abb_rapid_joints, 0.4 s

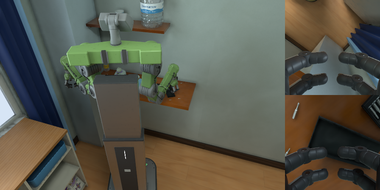R joints 30 -14 38 90 135 133 66, 429 -378 966, 16 -1 -99, 80 59 12, 14, tips 18 -15 130, 18 15 130, -18 15 130, -18 -15 131. L joints 45 -15 74 60 105 165 -11, 368 484 1070, 1 0 -100, -34 94 0, 14, tips 18 15 131, 18 -14 130, -18 -14 130, -18 15 130. Torso joints 841. Base. Camera -1094 -211 2093, 79 5 -61, 3 -100 -4
T_ROB_R: MoveAbsJ [30.0,-13.8,37.9,89.7,135.0,133.3,66.1], vmax, fine, tool0;
T_ROB_R: g_MoveTo 13.6;
T_ROB_R: Set_thumb [18.4,-14.5,130.1];
T_ROB_R: Set_index [18.4,15.1,130.4];
T_ROB_R: Set_middle [-18.4,15.0,130.4];
T_ROB_R: Set_ring [-18.4,-14.7,130.5];
T_ROB_L: MoveAbsJ [45.2,-15.1,73.6,60.2,105.2,165.0,-10.5], vmax, fine, tool0;
T_ROB_L: g_MoveTo 13.9;
T_ROB_L: Set_thumb [18.4,15.4,130.7];
T_ROB_L: Set_index [18.4,-14.5,130.2];
T_ROB_L: Set_middle [-18.4,-14.5,130.2];
T_ROB_L: Set_ring [-18.4,14.5,130.2];
Set_torso [840.5];
Set_base [0.0,0.0,0.0];

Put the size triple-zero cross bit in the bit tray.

T_ROB_R: MoveAbsJ [42.8,-8.9,38.6,82.2,124.0,144.1,78.3], vmax, fine, tool0;
T_ROB_R: g_MoveTo 13.9;
T_ROB_R: Set_thumb [18.4,-14.7,130.1];
T_ROB_R: Set_index [18.4,14.6,130.3];
T_ROB_R: Set_middle [-18.4,15.4,130.3];
T_ROB_R: Set_ring [-18.4,-14.5,130.3];
T_ROB_L: g_MoveTo 14.0;
T_ROB_L: Set_thumb [18.4,15.7,130.0];
T_ROB_L: Set_index [18.4,-14.7,130.3];
T_ROB_L: Set_middle [-18.4,-14.7,130.3];
T_ROB_L: Set_ring [-18.4,14.8,130.3];
Set_base [0.1,-0.1,0.0];
